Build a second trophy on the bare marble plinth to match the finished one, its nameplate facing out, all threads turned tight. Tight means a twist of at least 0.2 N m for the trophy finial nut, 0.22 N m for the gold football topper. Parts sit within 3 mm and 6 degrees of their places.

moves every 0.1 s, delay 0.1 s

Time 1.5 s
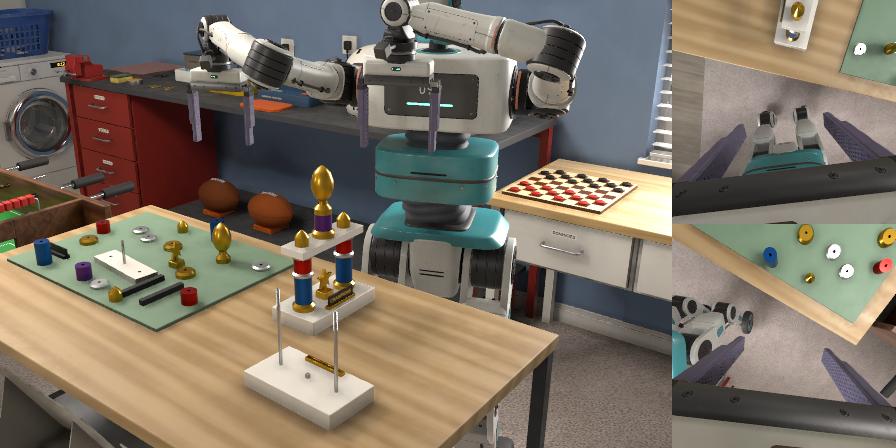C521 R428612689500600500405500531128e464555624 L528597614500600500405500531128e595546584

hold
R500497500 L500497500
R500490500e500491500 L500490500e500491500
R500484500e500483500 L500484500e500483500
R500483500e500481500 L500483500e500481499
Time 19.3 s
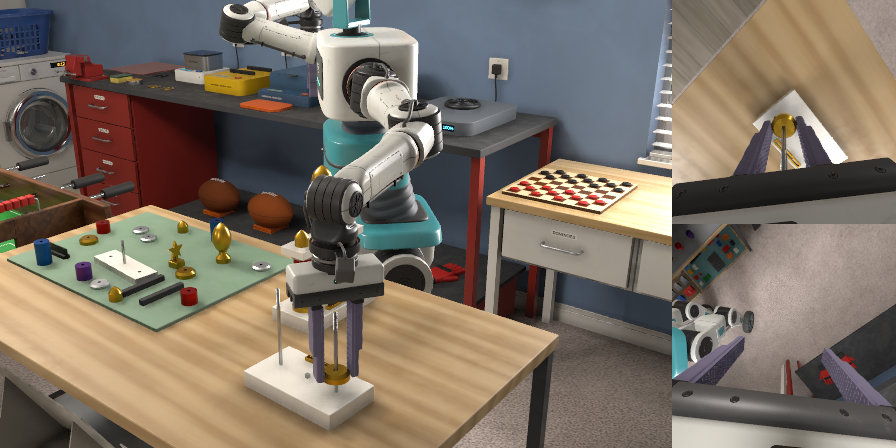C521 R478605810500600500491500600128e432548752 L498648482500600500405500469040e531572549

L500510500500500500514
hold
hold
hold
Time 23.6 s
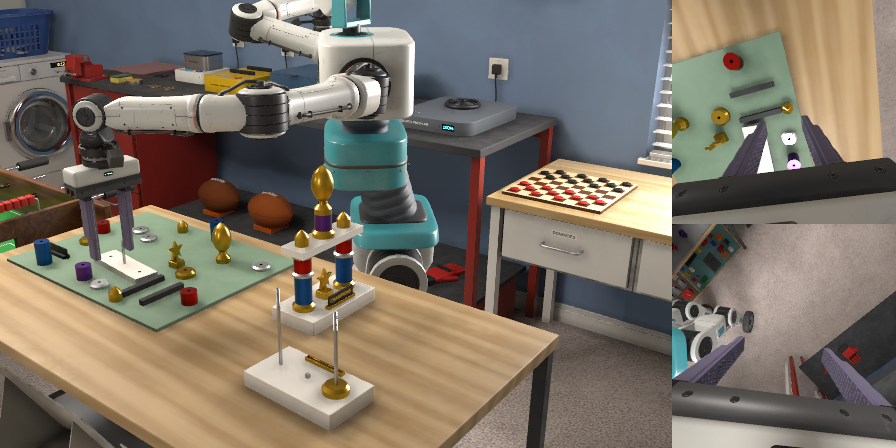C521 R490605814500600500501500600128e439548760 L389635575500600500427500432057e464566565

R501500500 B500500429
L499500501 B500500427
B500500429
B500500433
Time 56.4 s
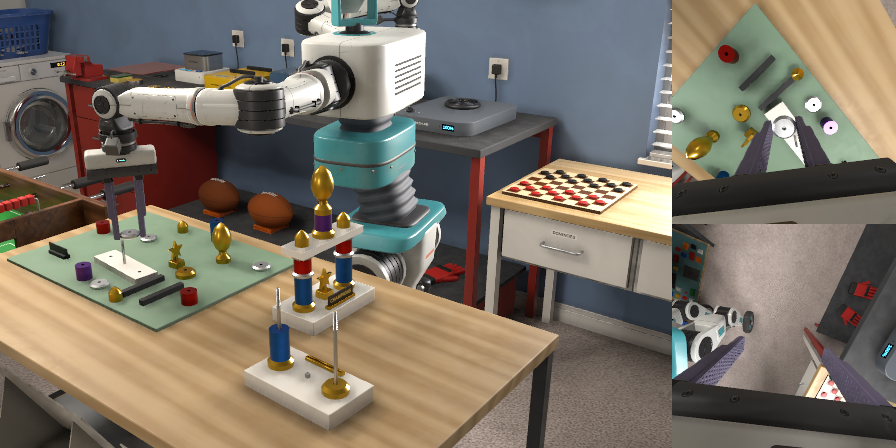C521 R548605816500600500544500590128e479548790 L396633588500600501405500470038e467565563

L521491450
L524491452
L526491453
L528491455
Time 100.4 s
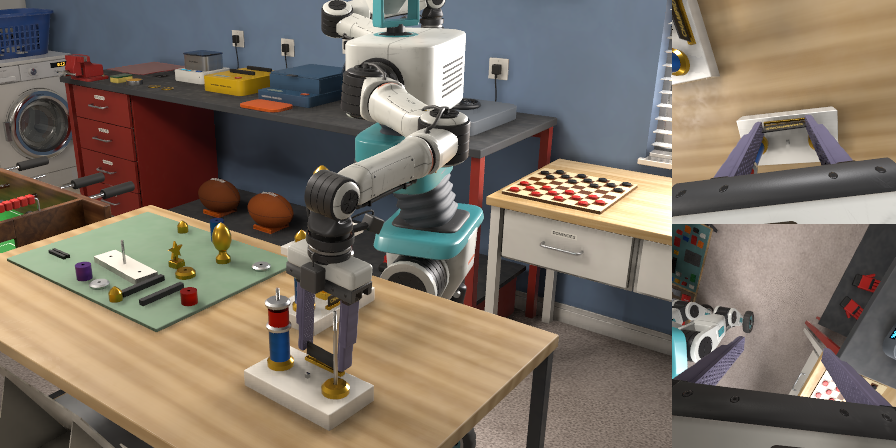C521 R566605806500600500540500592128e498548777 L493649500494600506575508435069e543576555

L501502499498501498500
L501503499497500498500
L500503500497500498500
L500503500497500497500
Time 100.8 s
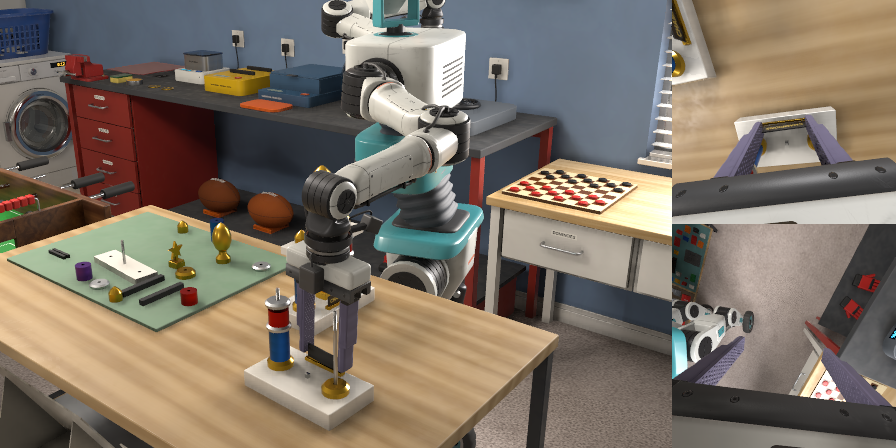C521 R566605806500600500540500592128e498548777 L493650499497600503575505434069e543576555

L500504500498500497500
hold
hold
hold
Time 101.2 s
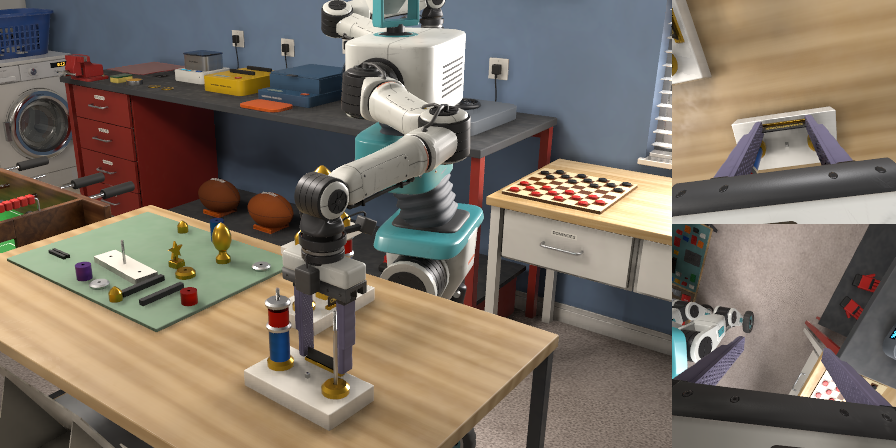C521 R566605806500600500540500592128e498548777 L493651499500600500575500434069e543575555

L500500500500500500513
hold
hold
hold
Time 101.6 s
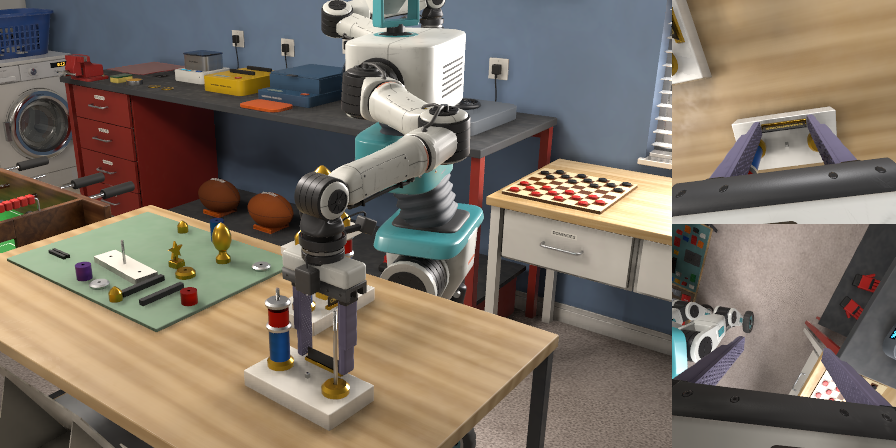C521 R566605806500600500540500592128e498548777 L493651499500600500575500434082e543575555

hold
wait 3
L499489501e502498501
L497477503500500500495e501493500
L491471514500503500500e504488501
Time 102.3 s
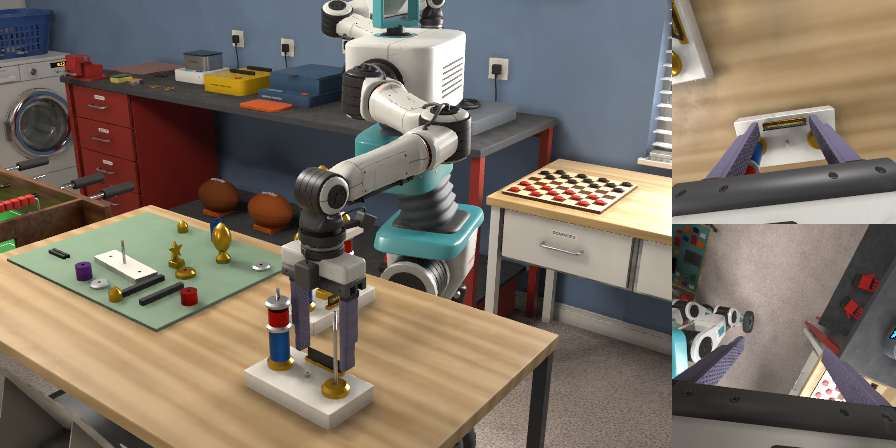C521 R566605806500600500540500592128e498549777 L493647500500600500575500434082e544575555

L483472526500507500500e506487502
L476481536500510500500e505493502
L471491542501511500500e501497500
L470497544501512499495e497499499
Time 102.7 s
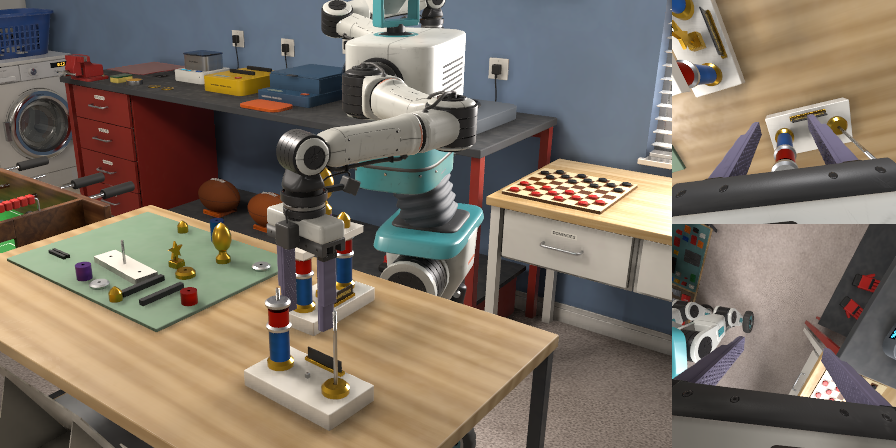C521 R566605806500600500540500592128e498548777 L485637512500600499567499426077e546570556

L470498545501512500500e494499497
L470497545501512500495e491500496
L470497544501512500500e487501494
L470498545501512500495
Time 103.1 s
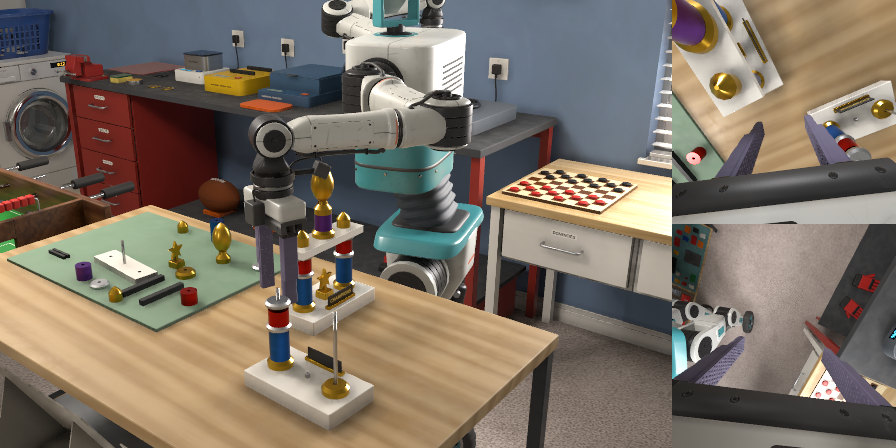C521 R566605806500600500540500592128e498548777 L472636532501600499552499415067e544570555

L471497546501512500500
L473497546501512500495e480501492
L475498547501511501500e477503494
L476498548501511501495e474501493
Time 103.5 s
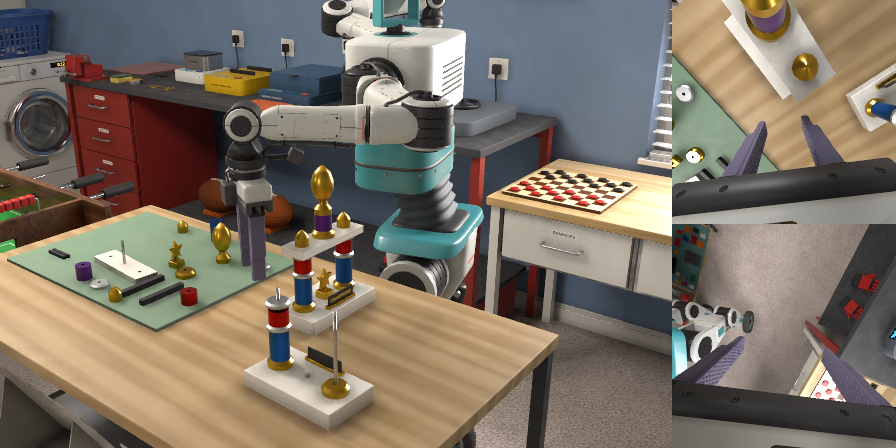C521 R566605806500600500540500592128e498548777 L459635552500600499536499407057e535569552

L477497548501511500500e470501493
L478497548501511500494
L479497549501511500500
L481497550501511500500
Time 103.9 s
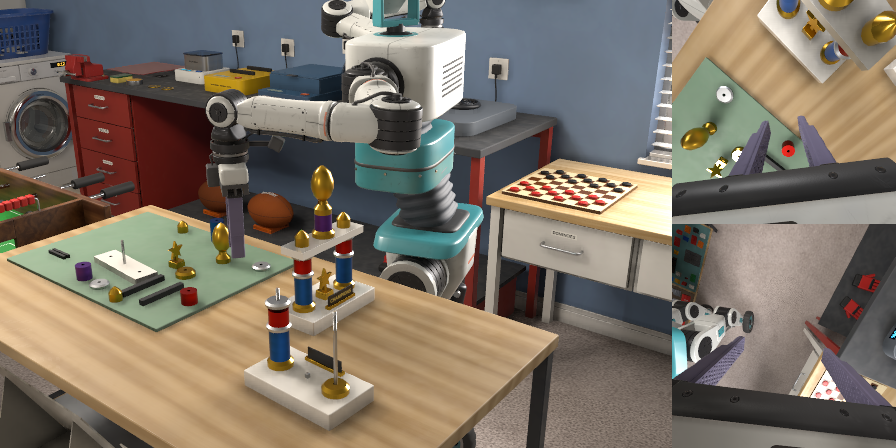C521 R566605806500600500540500592128e498548777 L450634573500600499520499402046e522569549

L482498551501511500500
L484498551501511500500
L485497551500511500500
L485497551500510501500
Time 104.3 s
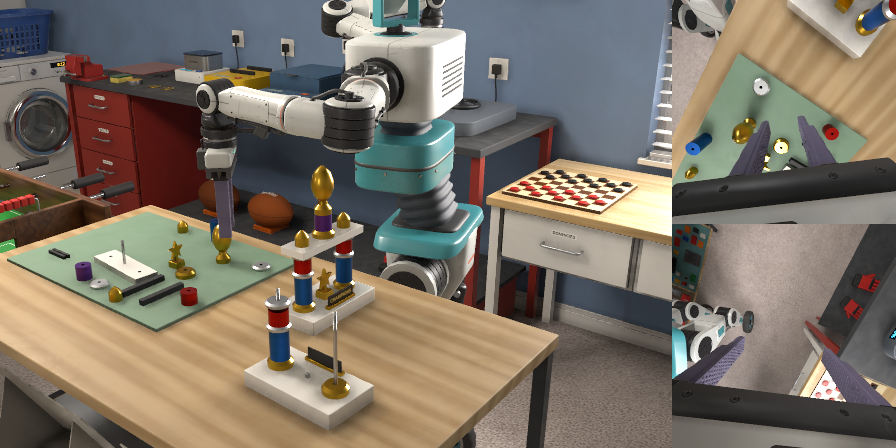C521 R566605806500600500540500592128e498548777 L442633596501600500503500400046e503569549

L485498551501510501500
L486498551501510500500
L486497551501510500500
L486497551501511500500
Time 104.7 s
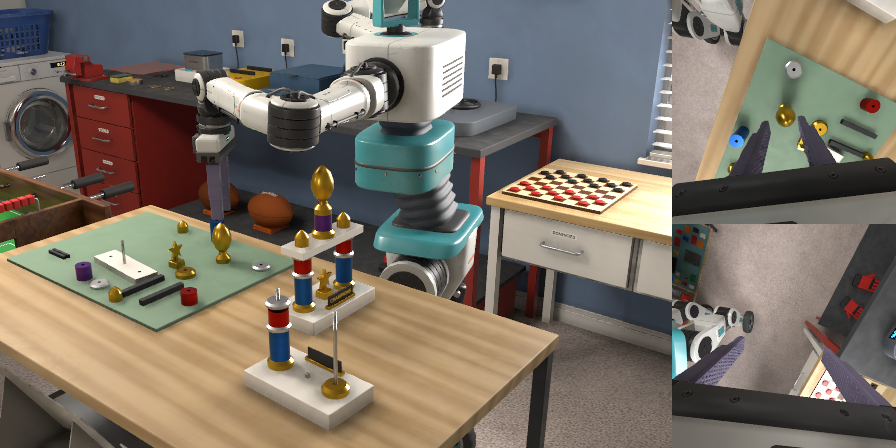C521 R566605806500600500540500592128e498548777 L436631618500600499488499401046e480569555

L486499551501511500500
Re500501500 L486508547500509500500e459501532
L488518541500508501500
L493524525501505501500
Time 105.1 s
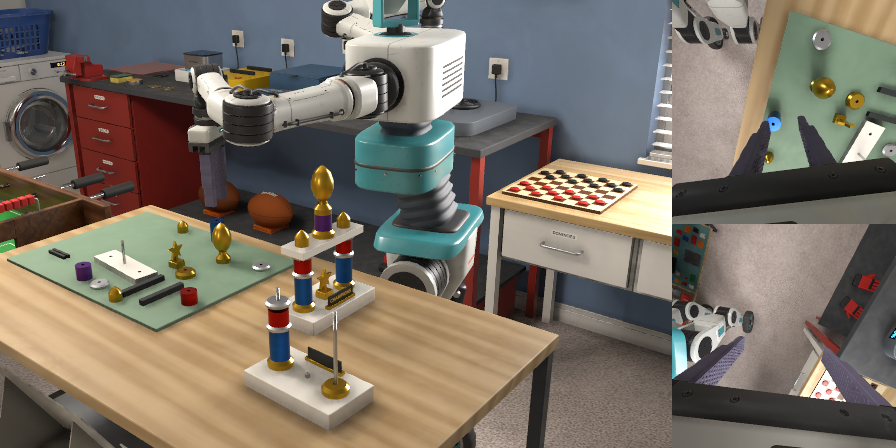C521 R566605806500600500540500592128e498548777 L430633640501600499473499404046e459571569

L498525509501502500500
L500515501
L500505500
hold
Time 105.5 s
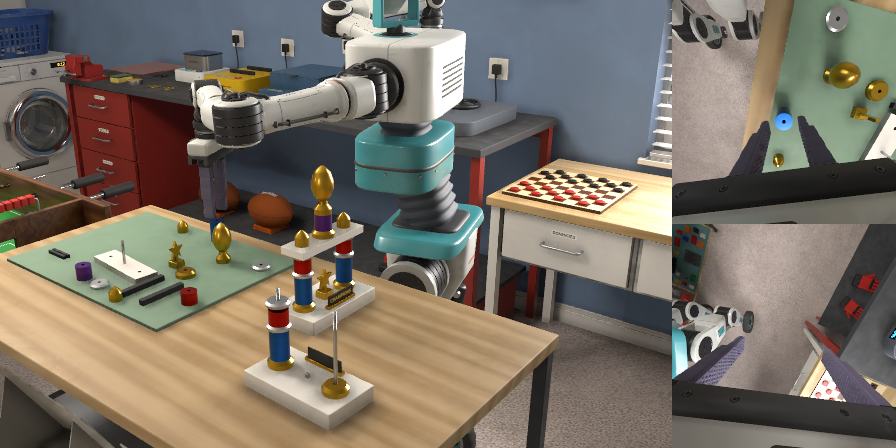C521 R566605806500600500540500592128e498548777 L429641644501600500470500405046e454573574

hold
L500507500
L500514500500500501500
L500519500
L501520500
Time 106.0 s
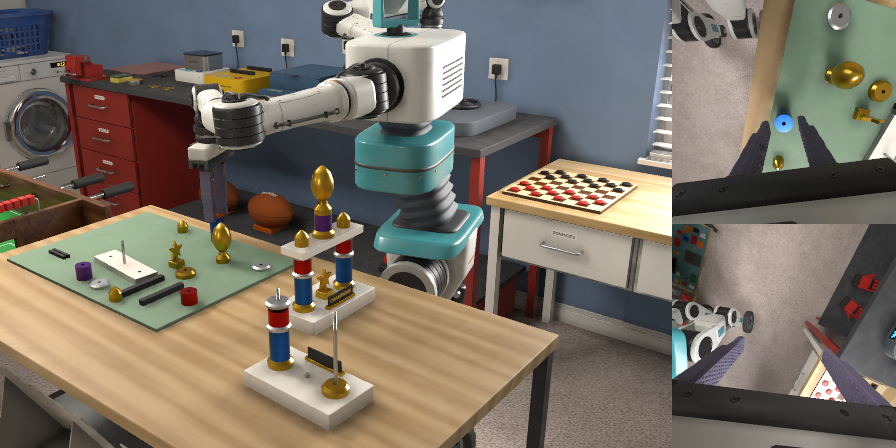C521 R566605806500600500540500592128e498548777 L429645644500600500470500405046e455574574

L500516500
L500510500
L500505500
hold
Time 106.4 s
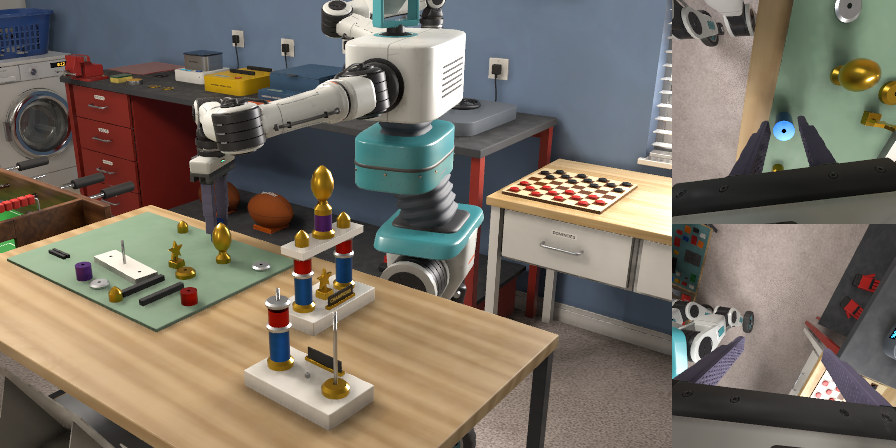C521 R566605806500600500540500592128e498548777 L429651644500600500470500405046e454576574

hold
L500500500500500500460
L500500500500500500460
L500500500500500500460
L500500500500500500460
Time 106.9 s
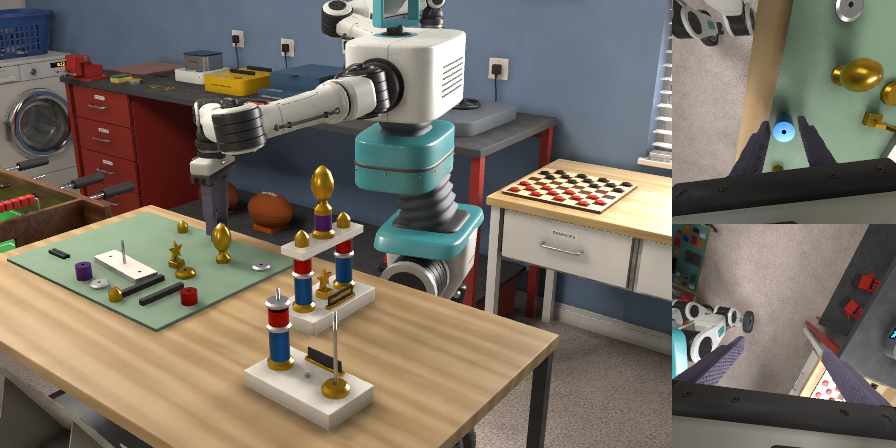C521 R566605806500600500540500592128e498548777 L429652644500600500470500405042e455576574

L500500500500500500490
L500500500500500500490
L500500500500500500490
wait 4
L500488500
L500475499
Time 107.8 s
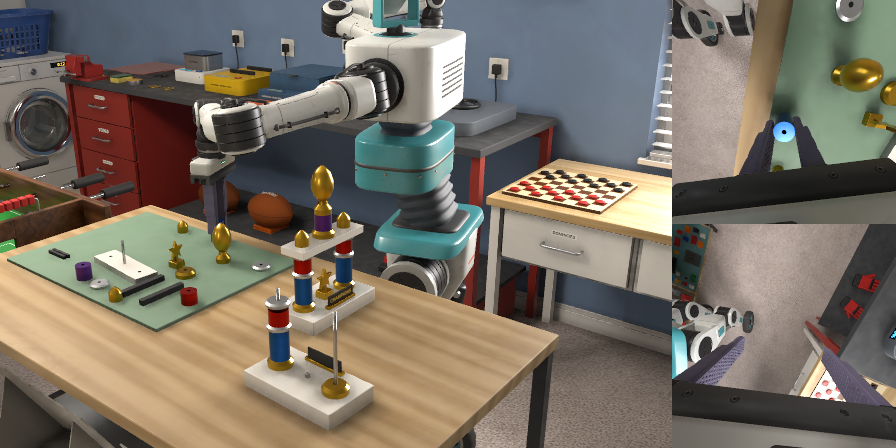C521 R566605806500600500540500592128e498548777 L429651644500600500470500405031e455576574

L501462494500501500500
L503455486500502500500
L505457475500503499500
L508464464500505499500
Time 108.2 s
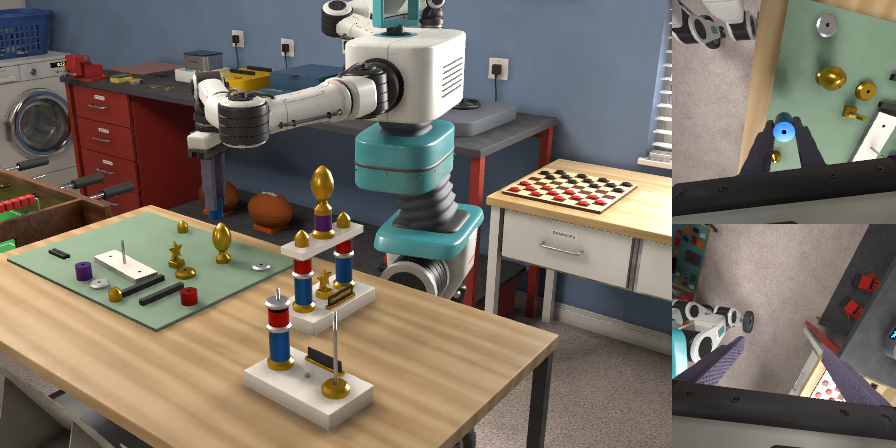C521 R566605806500600500540500592128e498548777 L430634640499600500468500405031e457572571

L509474456500506499500
L510484451499507499500
L510490448499507500500
L510493448499507500500
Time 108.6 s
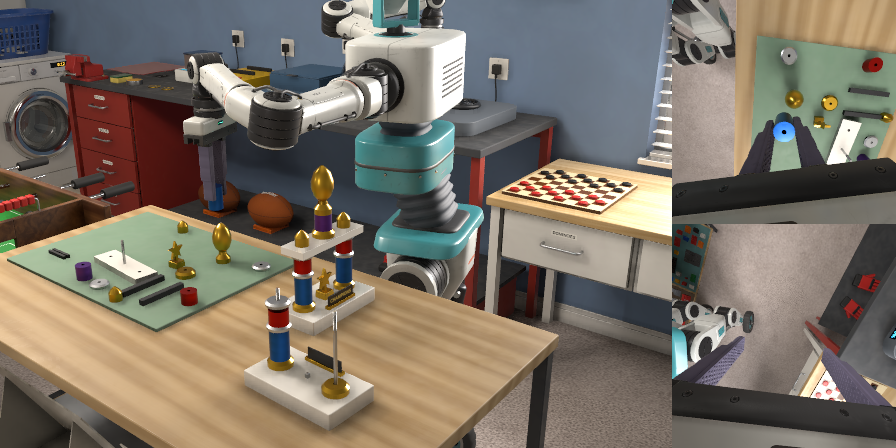C521 R566605806500600500540500592128e498548777 L434624620500600501459500409031e472569559

L510494448499507500500
Re500500500 L510494448499507499500e543504486
L510494448500507499500e541507490
L510494447500507500500
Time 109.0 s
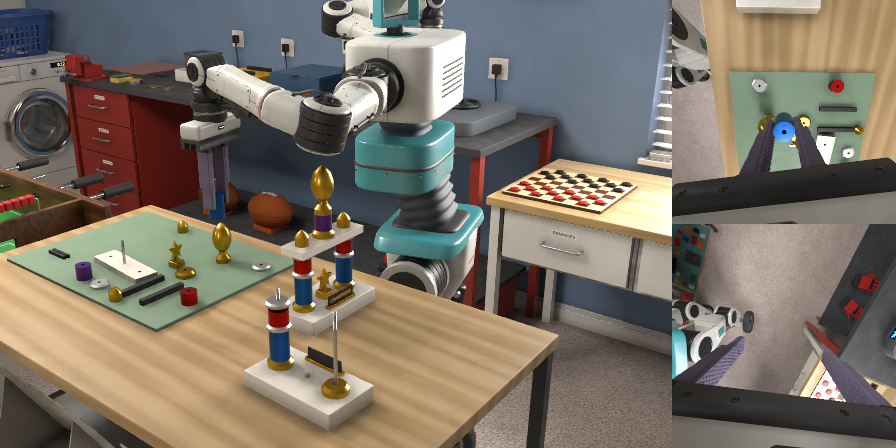C521 R566605806500600500540500592128e498548777 L438621597500600501449500414031e492570551

L511495447499507500500
Re500499500 L512495448499507500500e536490497
L513494449499508500500e535480500
L514493449499508500500e531478502
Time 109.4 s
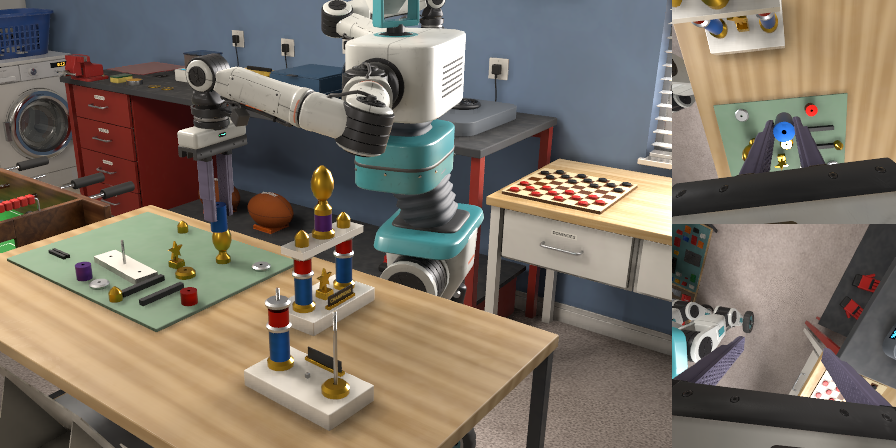C521 R566605806500600500540500592128e498548777 L443619574500600501440501420031e510570548

L516493449499508500500e530478504
L518493449499508500500
L519492451499508500500
L521493452499508500500
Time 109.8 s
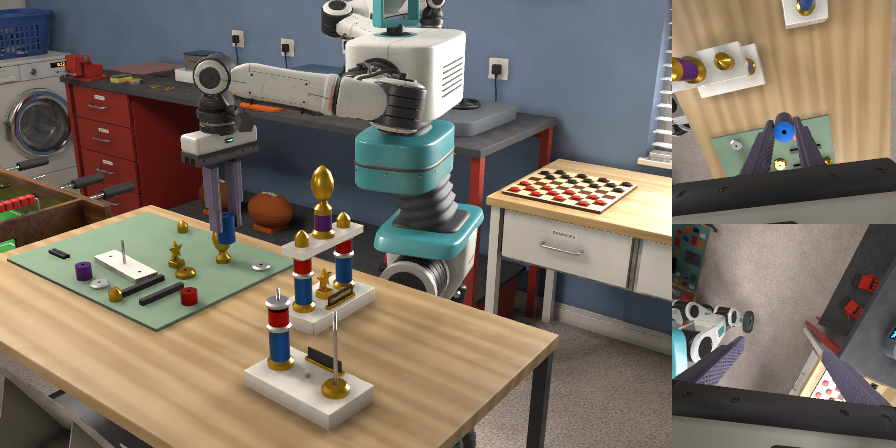C521 R566605806500600500540500592128e498548777 L450616552500600501431500428031e523561549

L524493453499509500500
L526493453500509500500
L527493454500509500500e512501503
L528493455499509500500e509502502
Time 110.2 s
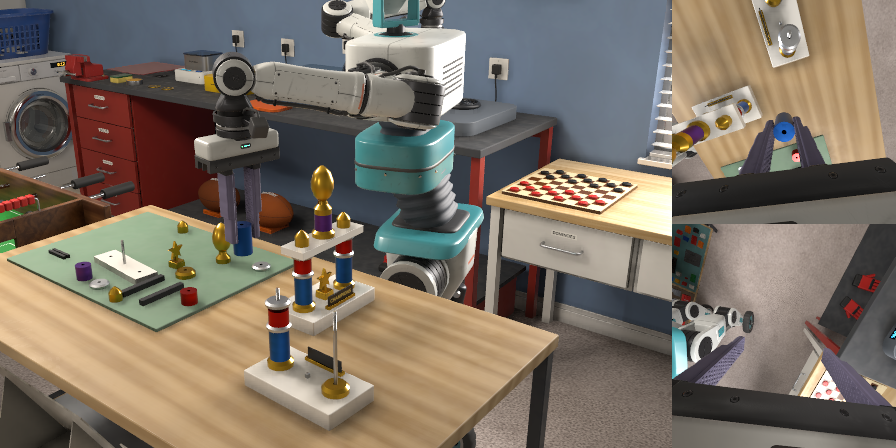C521 R566605806500600500540500592128e498548777 L461612531499600501422500437031e531560551

L530492457499509499500
L532492458499509499500
L532492458499509500500
L533492458499509500500
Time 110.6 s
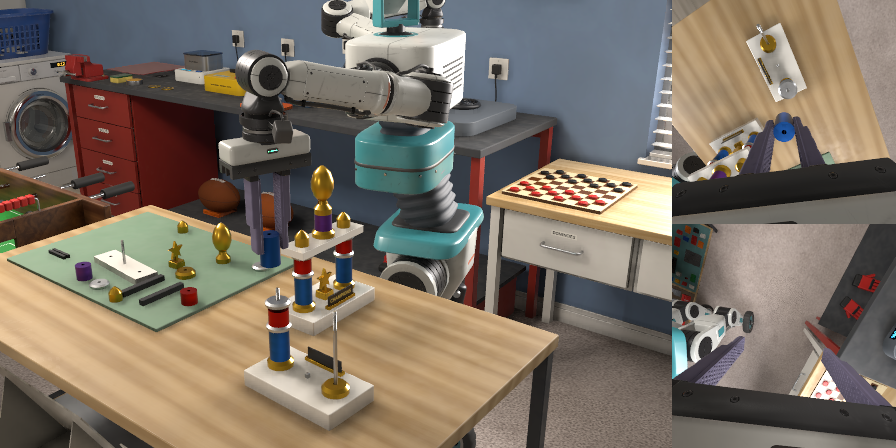C521 R566605806500600500540500592128e498548777 L474609512500600501414500449031e534560552

L533492458499509500500
L533493459499510500500
L533493459498510499500
L531496460498509499500
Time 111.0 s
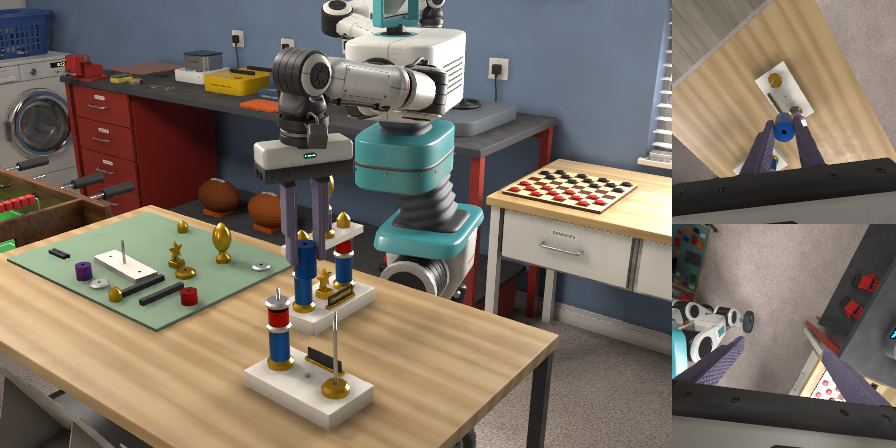C521 R566605806500600500540500592128e498548777 L489606494499600502408500461031e533557552

L522508470499506499500
L512519483499504499500
L504518492
L501510497
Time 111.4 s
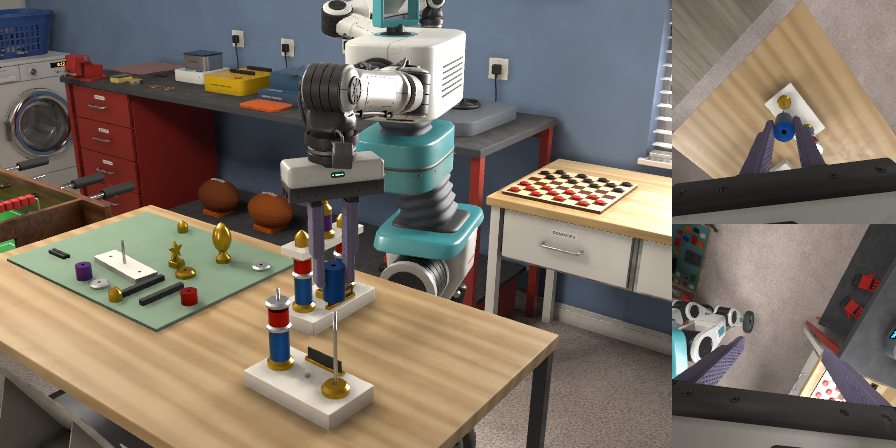C521 R566605806500600500540500592128e498548777 L498610483500600501405500469031e526556550

L499504500
hold
hold
hold
L500503500
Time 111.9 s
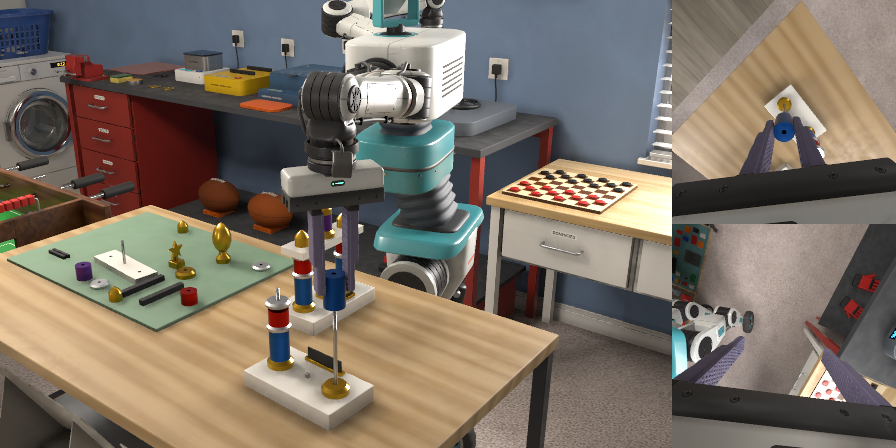C521 R566605806500600500540500592128e498548777 L498612482500600500405500469031e526558550

L501507500e502508499
L501508500
L500507500
L500504500
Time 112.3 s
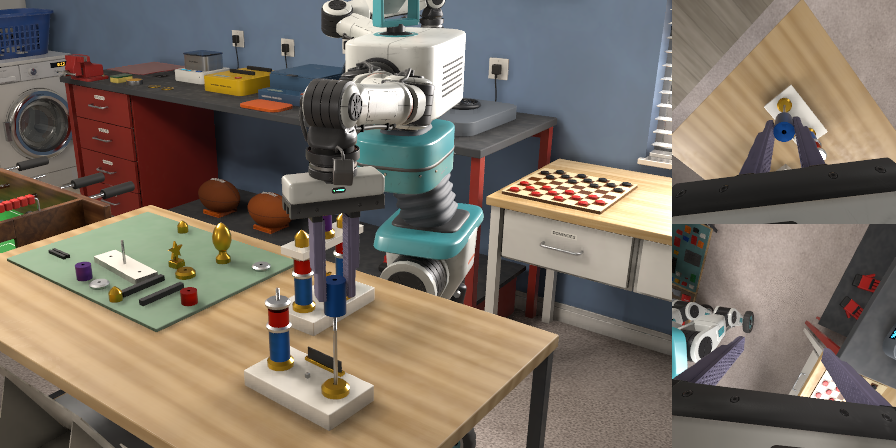C521 R566605806500600500540500592128e498548777 L498615482500600500405500469031e527560550

hold
hold
L500509500
L500518500
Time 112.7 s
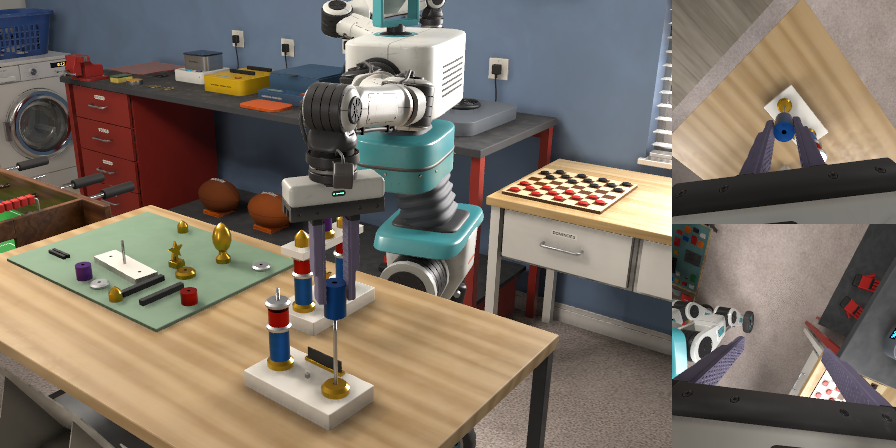C521 R566605806500600500540500592128e498548777 L498616482500600500405500469031e527561550

L500528500
L500534500
L500537500
L500536500
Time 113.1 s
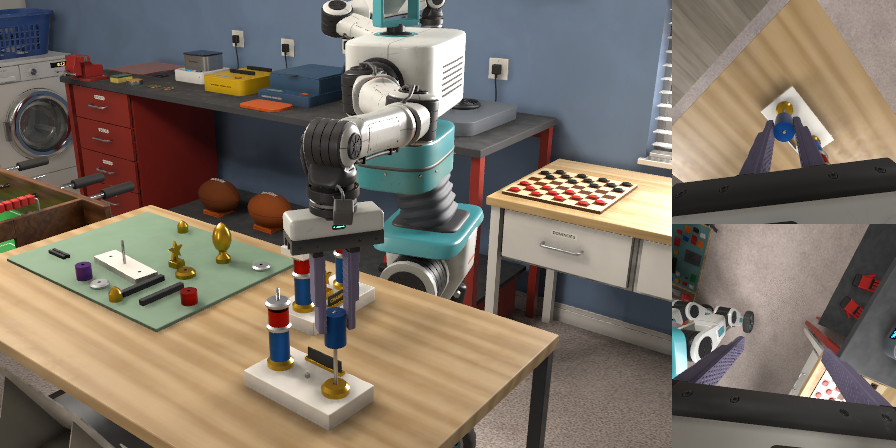C521 R566605806500600500540500592128e498548777 L498629482500600500405500469031e529566550

L500532500
L500527500
L500518500
L500509500500500500514
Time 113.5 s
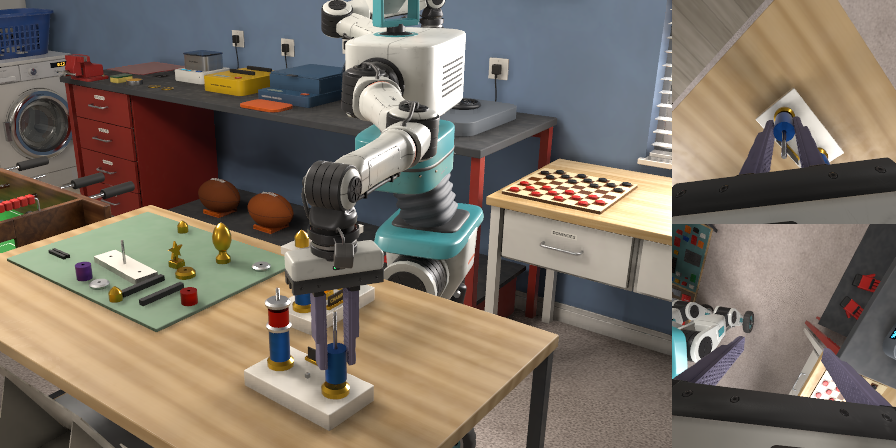C521 R566605806500600500540500592128e498548777 L498642482500600500405500469031e529573550

L500503500
L500501500
hold
hold
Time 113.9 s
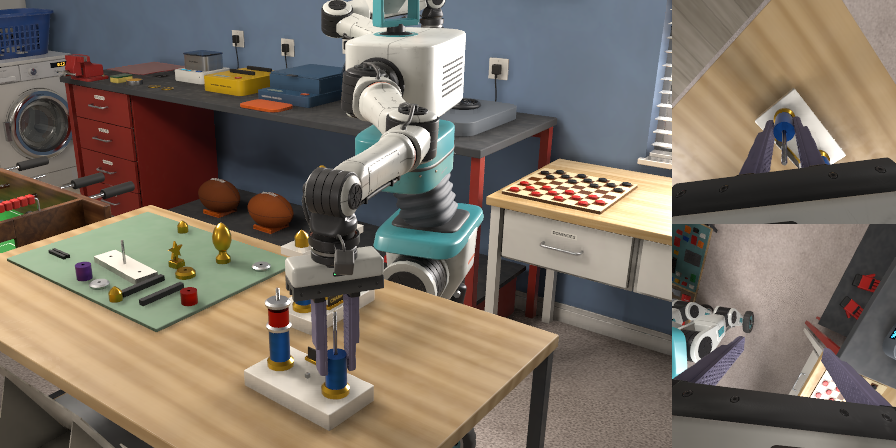C521 R566605806500600500540500592128e498548777 L498644482500600500405500469039e529574550

hold
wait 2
L500488500
L500474500e501490500
L501460500e500485500
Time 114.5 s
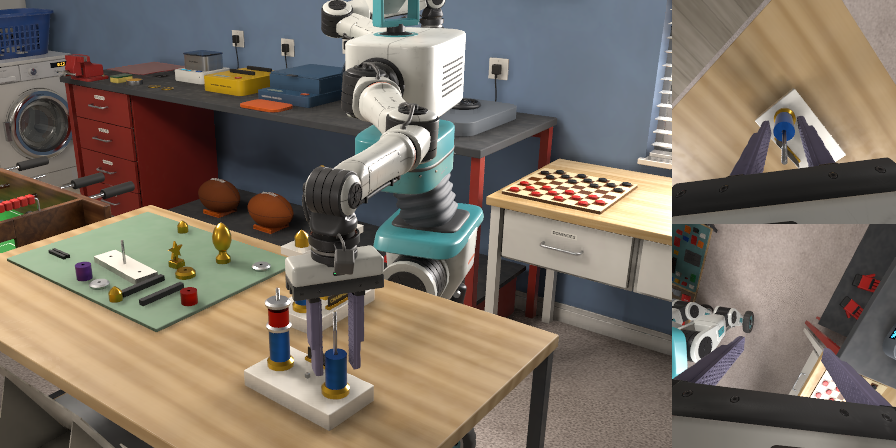C521 R566605806500600500540500592128e498548777 L498642482500600500405500469045e529573550

L499451501
L495448504
L489451509500500500509
L477462518
